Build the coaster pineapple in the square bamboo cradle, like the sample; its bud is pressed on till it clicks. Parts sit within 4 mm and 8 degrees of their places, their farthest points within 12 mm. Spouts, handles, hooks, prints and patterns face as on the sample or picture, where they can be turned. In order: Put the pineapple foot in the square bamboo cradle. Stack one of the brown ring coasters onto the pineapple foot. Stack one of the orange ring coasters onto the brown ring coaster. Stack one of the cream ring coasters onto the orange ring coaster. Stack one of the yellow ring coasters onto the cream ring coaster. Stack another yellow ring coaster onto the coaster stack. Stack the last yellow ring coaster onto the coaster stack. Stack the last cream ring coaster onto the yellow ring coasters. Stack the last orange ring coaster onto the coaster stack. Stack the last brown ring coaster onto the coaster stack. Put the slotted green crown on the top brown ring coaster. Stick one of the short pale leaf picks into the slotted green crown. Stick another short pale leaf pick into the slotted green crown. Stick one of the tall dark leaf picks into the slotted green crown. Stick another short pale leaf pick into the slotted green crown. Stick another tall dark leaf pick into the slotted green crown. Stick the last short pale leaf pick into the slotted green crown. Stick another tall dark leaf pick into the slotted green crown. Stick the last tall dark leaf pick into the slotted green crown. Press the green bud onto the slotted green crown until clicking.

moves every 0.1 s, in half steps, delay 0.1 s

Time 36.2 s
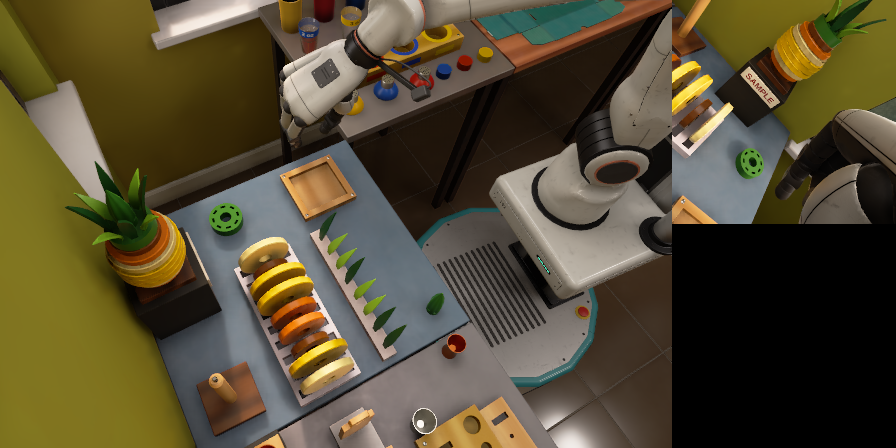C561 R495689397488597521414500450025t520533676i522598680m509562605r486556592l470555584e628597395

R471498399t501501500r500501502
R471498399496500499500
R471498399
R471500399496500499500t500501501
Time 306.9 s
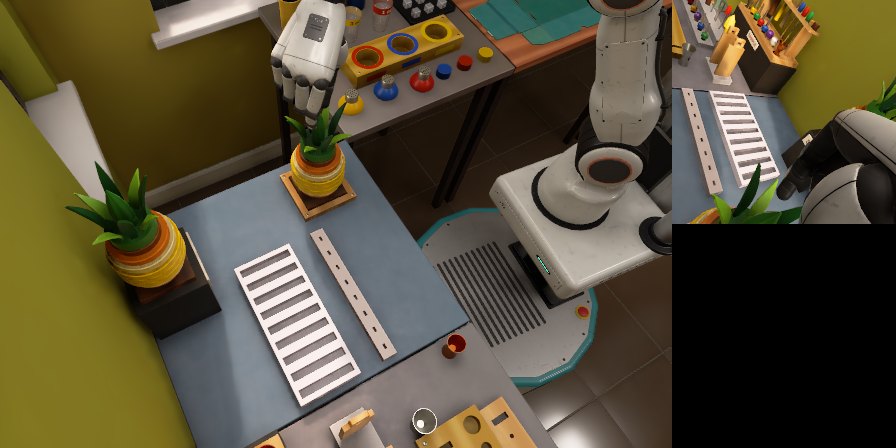C561 R499679406496600496466495406021t521537676i522596678m509562601r486558589l470556581e604604406

R502436498m500500503r500500503l500500502
R502430498i500506500l501500502
R502442500m500500502r500499502
R500464500
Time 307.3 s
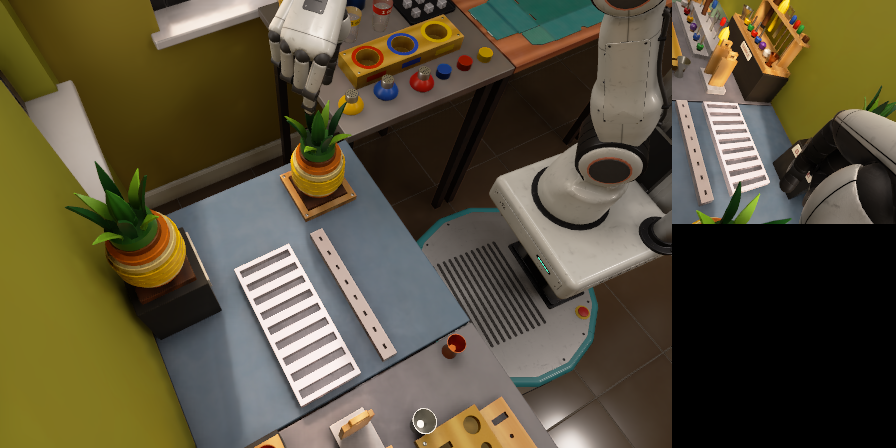C561 R499665406496600496466495406037t521526676i521607678m509562604r486558593l470556584e605604405

R500484500
hold
hold
R500502498502496498500t500503500i500498500
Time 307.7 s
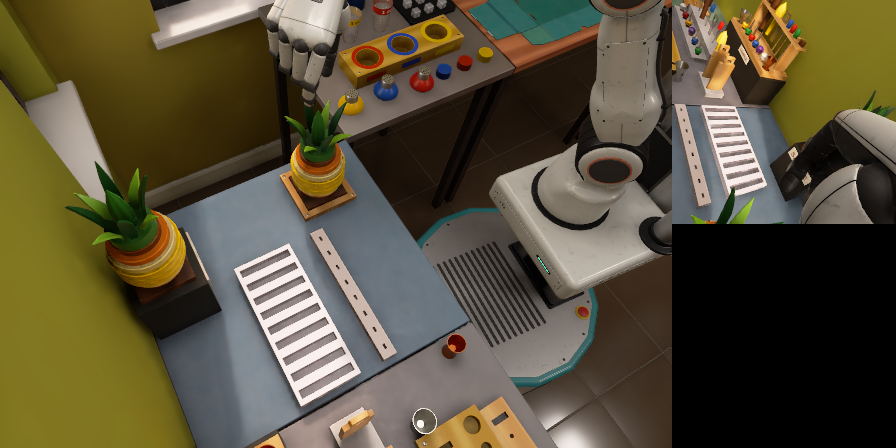C561 R499662406496600496466495406038t521526676i521607678m509562605r486557594l470556585e604604406

R497504496504492499500t500505500i500492500
R491510491508486497500t500505500i500490500
R485516488513478496500t500504500i500495500
R482522486515474494500t500504500i500497500
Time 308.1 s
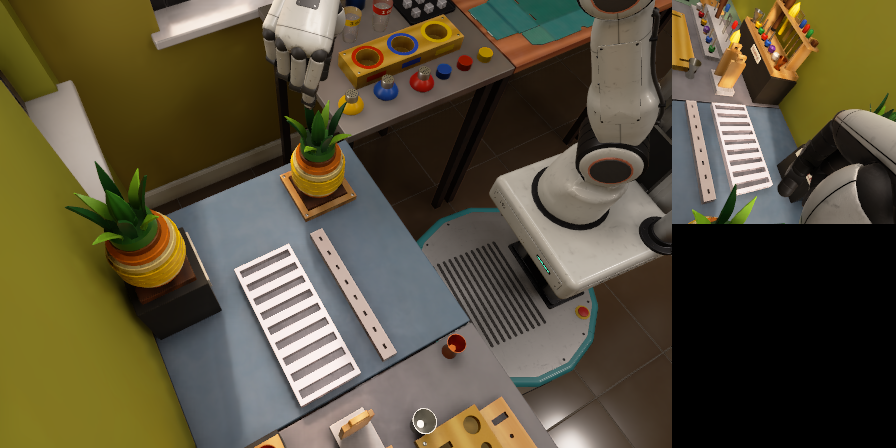C561 R497664405499600502476502403028t521531676i522599678m509562605r486557594l470556585e598607406

R480522481517472496500
R480522481519470496500t500503500
R480522481518470498500i500497500l500500499
R480524483518470498500t501508499i501490498m500500497r500501497l500500497
